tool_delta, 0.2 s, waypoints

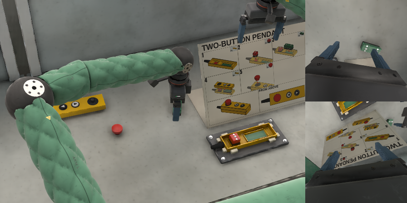R 372 908 1164, 0 100 0, -99 0 -16, 110. L 118 1146 1073, 0 100 -1, 0 1 100, 97. Camera 1222, 3 72 69, 100 -3 0

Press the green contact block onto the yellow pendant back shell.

R500500500 L500542504499500506503
